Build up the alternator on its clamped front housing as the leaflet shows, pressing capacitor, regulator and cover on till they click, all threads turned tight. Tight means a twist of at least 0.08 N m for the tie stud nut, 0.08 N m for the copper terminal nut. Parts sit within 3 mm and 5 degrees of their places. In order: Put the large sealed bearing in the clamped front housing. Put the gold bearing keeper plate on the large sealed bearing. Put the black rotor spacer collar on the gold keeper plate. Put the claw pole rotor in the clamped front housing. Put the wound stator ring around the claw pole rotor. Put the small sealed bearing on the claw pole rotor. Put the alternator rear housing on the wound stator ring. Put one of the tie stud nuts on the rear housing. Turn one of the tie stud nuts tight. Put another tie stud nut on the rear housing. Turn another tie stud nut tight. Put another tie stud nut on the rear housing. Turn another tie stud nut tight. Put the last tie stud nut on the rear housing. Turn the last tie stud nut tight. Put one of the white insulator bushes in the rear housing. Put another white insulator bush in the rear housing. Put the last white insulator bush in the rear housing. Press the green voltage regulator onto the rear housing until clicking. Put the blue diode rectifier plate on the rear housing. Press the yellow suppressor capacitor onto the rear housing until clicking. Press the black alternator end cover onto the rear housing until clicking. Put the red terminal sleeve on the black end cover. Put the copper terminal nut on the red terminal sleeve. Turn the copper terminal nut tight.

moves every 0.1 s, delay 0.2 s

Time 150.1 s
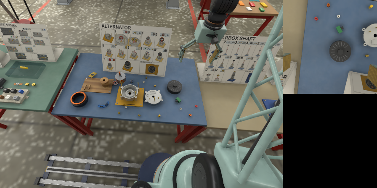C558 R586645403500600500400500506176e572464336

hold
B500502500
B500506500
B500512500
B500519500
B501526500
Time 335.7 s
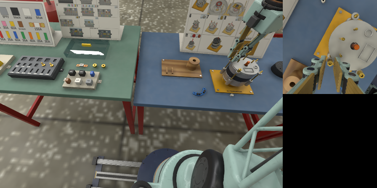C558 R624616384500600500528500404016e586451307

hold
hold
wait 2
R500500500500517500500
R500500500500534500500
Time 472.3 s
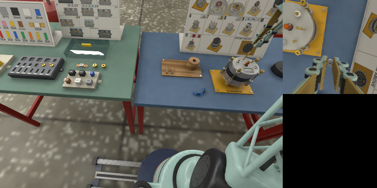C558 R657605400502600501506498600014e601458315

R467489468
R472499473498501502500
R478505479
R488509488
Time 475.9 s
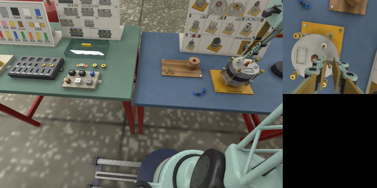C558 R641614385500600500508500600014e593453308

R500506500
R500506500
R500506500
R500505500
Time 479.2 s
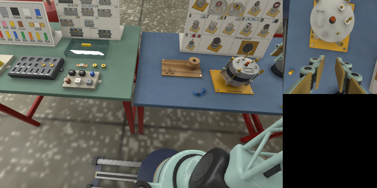C558 R674608372498600500507500600029e612456302

R556527479
R555528478
R555528479
R554529479500499497500
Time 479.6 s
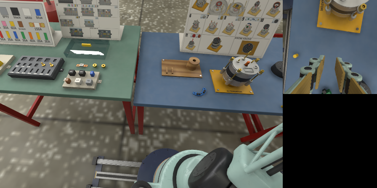C558 R697619363498600500507500600029e629465303

R554529479
R553530479
R549528481
R543525483
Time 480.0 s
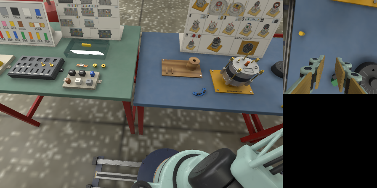C558 R720631354498600500506500600029e646476302

R534520487
R527517490
R518512494
R511508496
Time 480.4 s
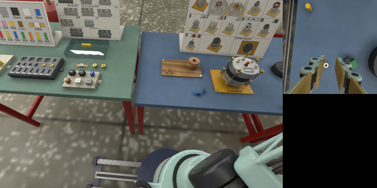C558 R736641347498600500506500600029e657485301

R504503499
hold
hold
hold
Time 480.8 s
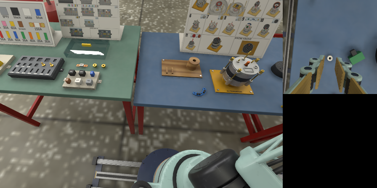C558 R741644346499600500506500600029e659487301

R500506501
R499512501
R499520500
R499522500
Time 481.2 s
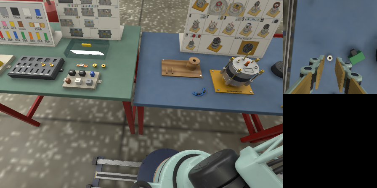C558 R741645346500600500506500600029e660488301

R500519500
R500512500500500499478
R500505500
hold
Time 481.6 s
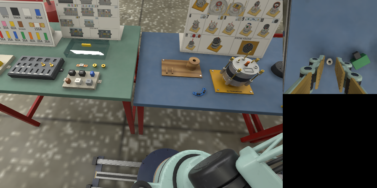C558 R740653346500600500506500600029e662491303

hold
hold
hold
hold
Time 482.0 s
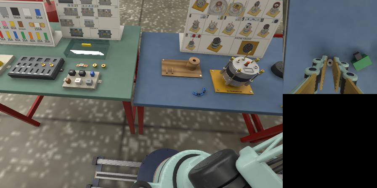C558 R740654346501600500506500600014e662491303

hold
R500494500
R499486500
R493472502
R486463505500499501500
R472456510500498501500
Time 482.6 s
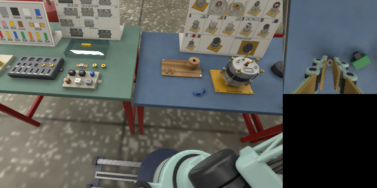C558 R740650346501600500506500600014e659488302

R460457515499498501500
R449460518499498501500
R445465520499497501500
R443470521499497502500
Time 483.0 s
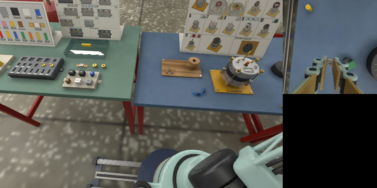C558 R727633351502600501504499600014e644474301

R442473521499497503500
R441476521500497503500
R440478522500497503500
R439480523500497502500
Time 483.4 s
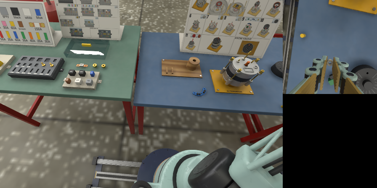C558 R703620359503600500499500600014e625462301

R439483523500497503500
R438484522500497503500
R439486522500497503500
R443490521500497502500
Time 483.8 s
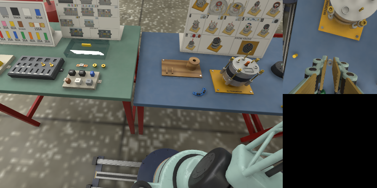C558 R678612368503600500495500600014e608455301

R449494519500497502500
R459499515500498503500
R469502511
R483507507501499503500
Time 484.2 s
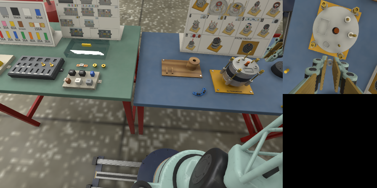C558 R655608376503600499491501600014e596451302

R493509503
R499507501
hold
hold
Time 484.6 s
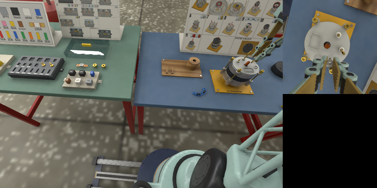C558 R649611378501600500490500599014e596452303

hold
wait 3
R501501500
R501502500
R501504500
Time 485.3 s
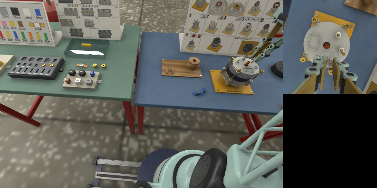C558 R649611379501600500490500599014e596452303

R500504500
R500505500
R500505500
R500506500
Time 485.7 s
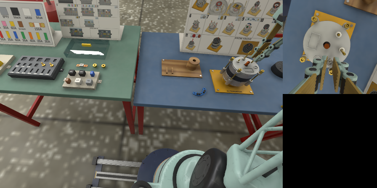C558 R649612379501600500490500599014e597452304

R500505500
R500505500
R500505500
R500506500
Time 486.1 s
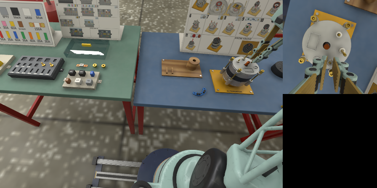C558 R649614379501600500490500599014e597453305

R500505500
R500505500
R500505500
R501504500
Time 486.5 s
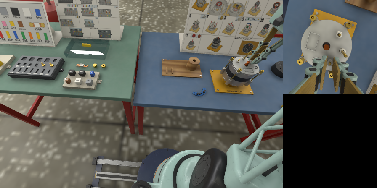C558 R649617379501600500490500599014e598454306

R501502500
R500500500
hold
hold
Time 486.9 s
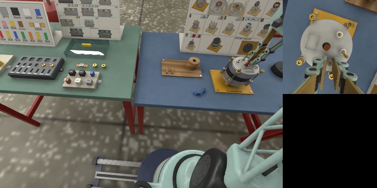C558 R649618379501600500490500599014e598454307

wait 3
R501500500500500500510
R501500500500500500507
hold
hold
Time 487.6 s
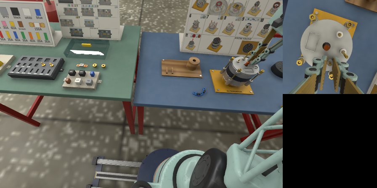C558 R650618379501600500490500599021e599454307

hold
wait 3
R500495500
R500488500
R500481500
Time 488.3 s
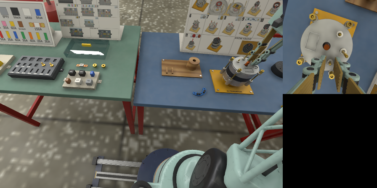C558 R649617378501600500490500599021e598454306

R503479499500499500531
R513482498499498500500
R524487496499496500500
R538496495500494500500
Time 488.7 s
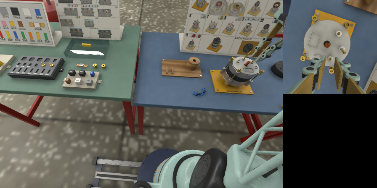C558 R652609378501600500488500599035e597451303

R549502492500492500500
R558508492500491500500
R560513491500491500500
R560516491500491499500
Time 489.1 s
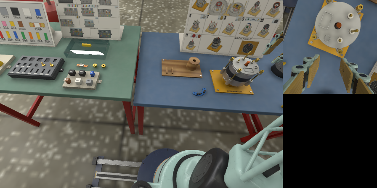C558 R671609375500600500478500597053e607455303

R559519491500491498500
R559522491500491498500
R558523490500491498500
R558525491500491497500
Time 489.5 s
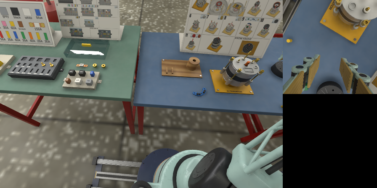C558 R695616372498600500465499594053e624465306

R557526492500491497500
R555528492500491497500
R552530492500492497500
R545530493500493497500
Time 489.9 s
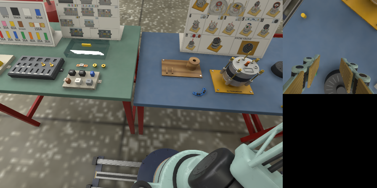C558 R719626368498600500453499588053e642477309

R538529495501494497500
R528526496501496497500
R520523497501497497500
R510518499
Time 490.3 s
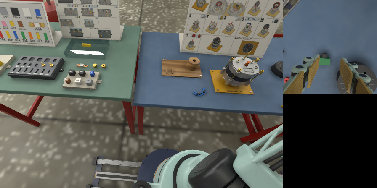C558 R735638366498600500445499584053e654489311

R504512501500499498500
hold
R500502500
hold
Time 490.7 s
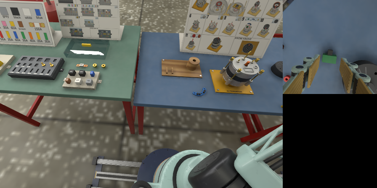C558 R738644365500600500443500582053e657492312

hold
R500505500
R500509499
R500516499
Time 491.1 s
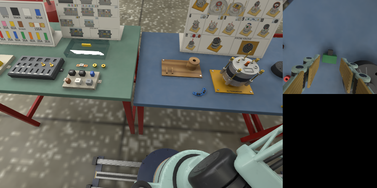C558 R738645365500600500444500583052e657492312

R499517499
R499515499
R500509500500501499475
hold
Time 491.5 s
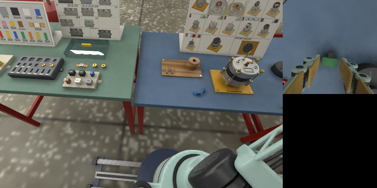C558 R738651365500600500444500583053e659495313

R500501500500500500500
hold
hold
hold
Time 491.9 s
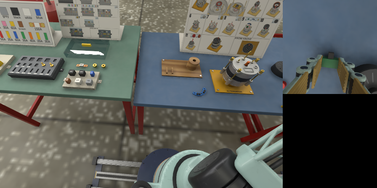C558 R738652365501600500444501583039e659495313

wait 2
R500494500
R499486500
R495474500500503500500
R489466500500508500500
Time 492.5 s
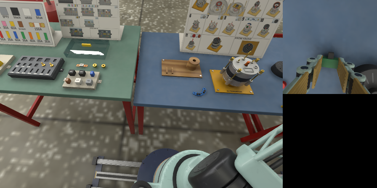C558 R738650365501600500444501583038e658494313

R476461500500515500500
R465460500500522501500
R454461501500529501500
R448462500499533502500
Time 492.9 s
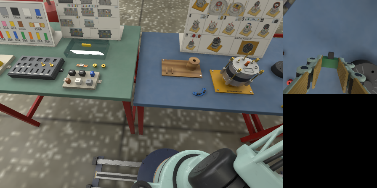C558 R731636365502600501458500591038e648482309

R445467500499535502500
R444470500499536503500
R444474501500536503500
R444477500500536503500
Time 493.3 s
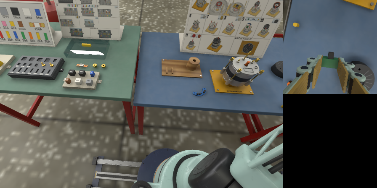C558 R709621365503600501505499600038e629466304

R444480500500536503500
R444481500500536503500
R445483501500536503500
R445485501500535503500
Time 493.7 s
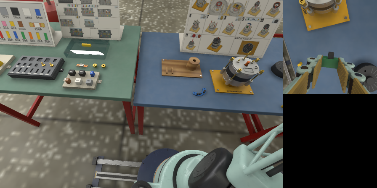C558 R686612365503600501555498584038e612456299

R445488501500535503500
R445490500500535503500
R448493500500534503500
R454496500500530503500
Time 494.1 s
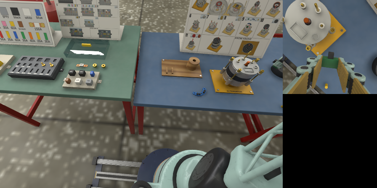C558 R663606365503600501589497545038e597448294

R460501501500526503500
R467505501500521503500
R476510501500516502500
R485515500500510502500
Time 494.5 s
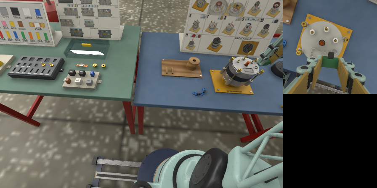C558 R645605365502600500600498505038e589445291

R493518500500505502500
R498515500
R500510500
hold
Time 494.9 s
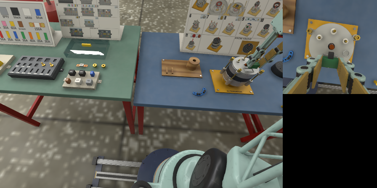C558 R639611365500600500600500492038e590446294

hold
hold
hold
hold
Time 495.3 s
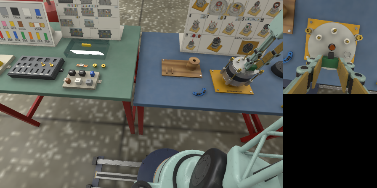C558 R639613365500600500600500492038e590447295

R500501500
R500502500
R500503500
R500503500
R500504500
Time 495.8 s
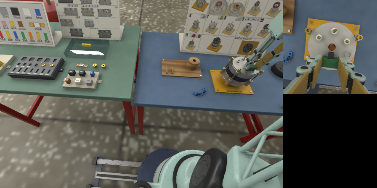C558 R639614365500600500600500492038e590447295

R500503500
R500502500
R500501500
hold
